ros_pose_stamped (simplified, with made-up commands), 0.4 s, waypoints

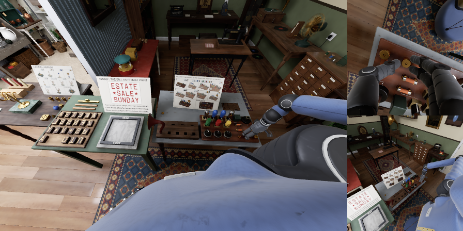R 286 -703 72, 0 0 -100, 7 100 0, 23, tips 0 -23 177, 15 22 178, -15 22 178. Base. Head -20 54. Camera 120 -36 875, 55 -19 -81, -34 -94 -1
pose: {position: {x: 0.2860, y: -0.7030, z: 0.0716}, orientation: {x: -0.033, y: -0.999, z: -0.001, w: 0.002}}
gripper: {position: 0.0229}
thumb: {thumb_x: 0.0000, thumb_y: -0.0234, thumb_z: 0.1769}
index: {index_x: 0.0152, index_y: 0.0219, index_z: 0.1779}
middle: {middle_x: -0.0152, middle_y: 0.0220, middle_z: 0.1783}
base: {forward: 0.0000, left: 0.0000, turn_left: 0.000}
head: {pan: -0.350, tilt: 0.949}

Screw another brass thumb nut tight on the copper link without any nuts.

pose: {position: {x: 0.2888, y: -0.7017, z: 0.0720}, orientation: {x: 0.363, y: -0.932, z: -0.002, w: 0.002}}
gripper: {position: 0.0232}
thumb: {thumb_x: 0.0000, thumb_y: -0.0233, thumb_z: 0.1769}
index: {index_x: 0.0152, index_y: 0.0222, index_z: 0.1780}
middle: {middle_x: -0.0152, middle_y: 0.0225, middle_z: 0.1782}
